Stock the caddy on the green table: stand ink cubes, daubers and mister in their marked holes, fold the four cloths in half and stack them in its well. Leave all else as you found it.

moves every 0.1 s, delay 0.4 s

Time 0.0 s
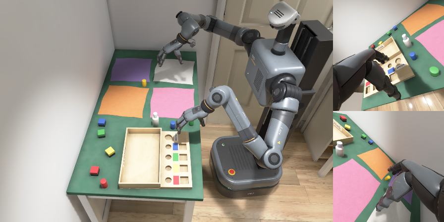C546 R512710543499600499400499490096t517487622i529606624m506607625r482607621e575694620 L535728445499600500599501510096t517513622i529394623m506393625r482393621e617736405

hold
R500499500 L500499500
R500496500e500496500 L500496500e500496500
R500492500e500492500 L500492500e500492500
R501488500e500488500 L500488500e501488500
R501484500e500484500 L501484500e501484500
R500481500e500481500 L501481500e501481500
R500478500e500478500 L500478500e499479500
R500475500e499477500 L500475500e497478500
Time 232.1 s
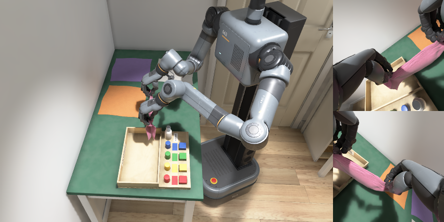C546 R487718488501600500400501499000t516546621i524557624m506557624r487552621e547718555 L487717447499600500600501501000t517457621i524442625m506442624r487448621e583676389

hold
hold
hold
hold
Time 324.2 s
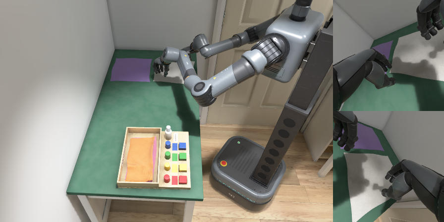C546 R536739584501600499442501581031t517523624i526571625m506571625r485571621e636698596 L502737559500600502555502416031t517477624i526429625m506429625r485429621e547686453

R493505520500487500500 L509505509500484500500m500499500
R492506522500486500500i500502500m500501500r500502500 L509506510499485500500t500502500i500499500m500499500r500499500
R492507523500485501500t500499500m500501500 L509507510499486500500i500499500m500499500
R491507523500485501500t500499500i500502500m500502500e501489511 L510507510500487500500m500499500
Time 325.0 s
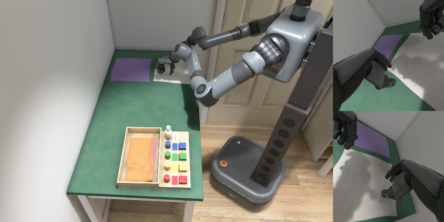C546 R531743602501600500414501551036t517520624i526573625m506573625r485574621e641692606 L508741565499600501585501447036t517479624i526427625m506427625r485427621e553697463

R489512513500487500500 L511512510499486500500e507506520
R490512510500487501500 L509513508499487500500e506504518
R493513507500491501500 L506514505500491500500
R496514504500495500500 L505515503500495500500
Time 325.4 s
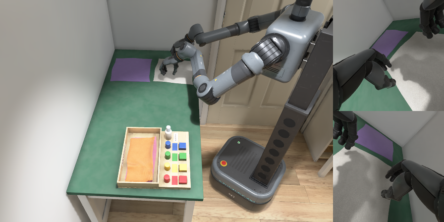C546 R528745609501600500406501534038t517520624i526575625m506575625r485574621e640688609 L512744569498600501593502464038t517480624i526426625m506426625r485426621e556701471

R498512501 L502513500
R500510501 L501510500
R501506500 L500506500
hold
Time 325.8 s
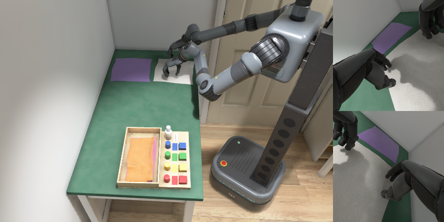C546 R523752615501600500401501515038t517519624i526575625m506575625r485574621e635685608 L517750573499600500599501485038t517480624i526425625m506425625r485426621e560704479

R500500500
hold
hold
hold
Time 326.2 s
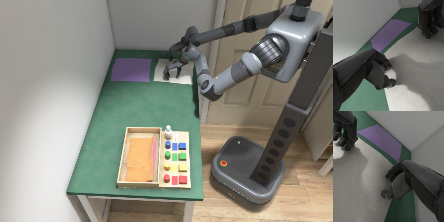C546 R523756615501600500401501513038t517519624i526575625m506575625r485574621e633686606 L517755573499600500599501487038t517480624i526425625m506425625r485426621e561705480

L500500499
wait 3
R501501499 L500501499
R502503499 L501503499
R503504500 L501503500
R502503500 L501503500
L501502500
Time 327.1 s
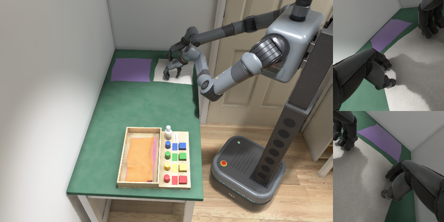C546 R523756615501600500401501513038t517519624i526575625m506575625r485574621e633686606 L517755573499600500599501487038t517480624i526425625m506425625r485426621e561705480

hold
hold
hold
R501502500 L500501500
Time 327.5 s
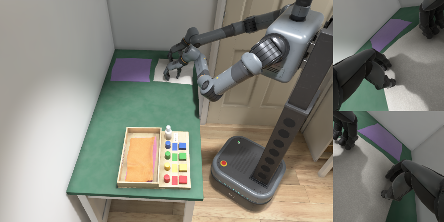C546 R523757615501600500401501513038t517519624i526575625m506575625r485574621e634687606 L517756573499600500599501487038t517480624i526425625m506425625r485426621e561705480

R501503500 L500503500
R500504500 L500505500
R500505500 L500506500t500501500
R500506500
L500506500
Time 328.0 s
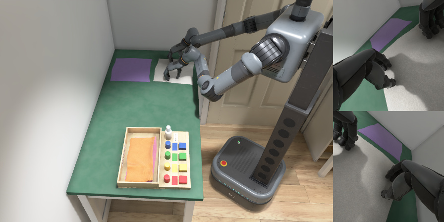C546 R524758615501600500401501513039t517519624i526575625m506575625r485574621e634687606 L517757573499600500599501487038t517480624i526425625m506425625r485426621e561705480

Li500501499
Ri500500499 Lt501501499
Lm500500499
hold
Li500499501m500501500
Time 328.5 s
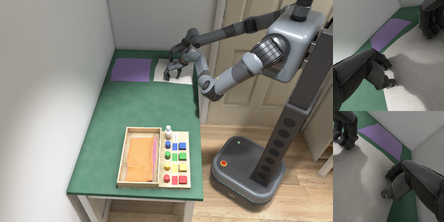C546 R523758615500600500401500513039t517519624i526574625m506574625r485574621e634687605 L517757573499600500599501487038t516480624i526426624m506425625r485426621e562705480

Rt501500500i500500501 Lt501498500i500500501r500504499
Lt501494500i500502500
L500506500t501490499i500505499m500503499r500504500
Rt501501500r500499500 Lt501489499i500506499
R500507500t501505500i500497500m500499500r501494500 Lt501487498i500506499m500504499r500502500
Rt501509499i500495499m500497499 Lr500502500
